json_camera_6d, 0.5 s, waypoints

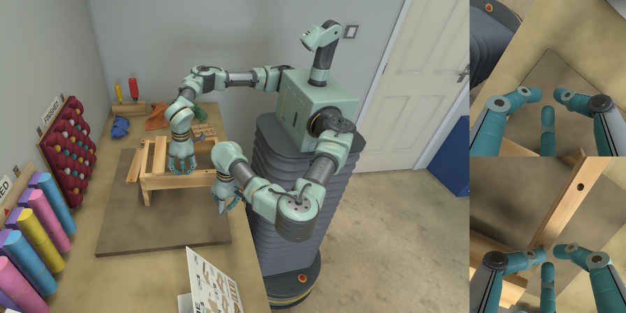R -195 51 1022, -7 77 63, 16 63 -76, 13, tips 0 -11 142, 14 8 146, -14 8 146. L -37 178 949, -6 78 63, -21 61 -77, 18, tips 0 17 147, 14 -9 147, -15 -8 147. Base. Camera 900, 6 -78 -63
{"right": {"position": [-0.195, 0.051, 1.022], "rotation": [0.985, -0.043, 0.169, 0.158, 0.631, -0.760], "gripper": 0.013, "thumb": [0.000, -0.011, 0.142], "index": [0.014, 0.008, 0.146], "middle": [-0.014, 0.008, 0.146]}, "left": {"position": [-0.037, 0.178, 0.949], "rotation": [0.976, 0.176, -0.126, -0.208, 0.607, -0.767], "gripper": 0.018, "thumb": [0.000, 0.017, 0.147], "index": [0.014, -0.009, 0.147], "middle": [-0.015, -0.008, 0.147]}, "base": [0.000, 0.000, 0.000]}

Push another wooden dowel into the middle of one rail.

{"right": {"position": [-0.195, 0.070, 1.039], "rotation": [0.985, -0.054, 0.163, 0.161, 0.627, -0.762], "gripper": 0.024, "thumb": [0.000, -0.028, 0.151], "index": [0.015, 0.009, 0.146], "middle": [-0.014, 0.008, 0.146]}, "left": {"position": [-0.038, 0.179, 0.949], "rotation": [0.976, 0.175, -0.127, -0.209, 0.609, -0.766], "gripper": 0.018, "thumb": [0.000, 0.017, 0.147], "index": [0.014, -0.009, 0.147], "middle": [-0.015, -0.008, 0.147]}, "base": [0.000, 0.000, 0.000]}
